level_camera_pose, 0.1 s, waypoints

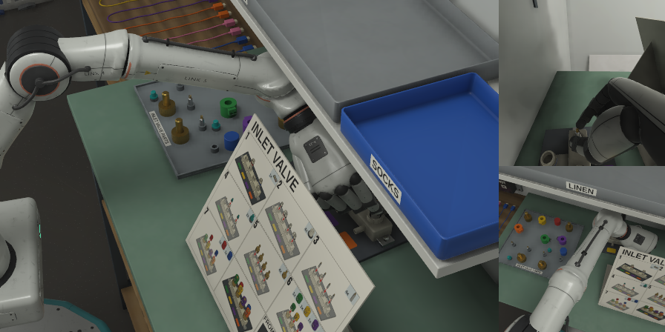R 201 1047 1041, 57 82 4, 11 -3 -99, 6, tips 22 47 177, 23 85 178, 9 63 90, -14 60 81, -31 59 74. Base. Camera 1130, -2 68 74, 100 3 0
R550762510557582504511497401006t500500500i500500500m500500500r500500500l500500500 B500500500

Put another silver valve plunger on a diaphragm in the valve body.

R546758514557582504511497401022t499489500i498512500m500499508r500498507l501497505
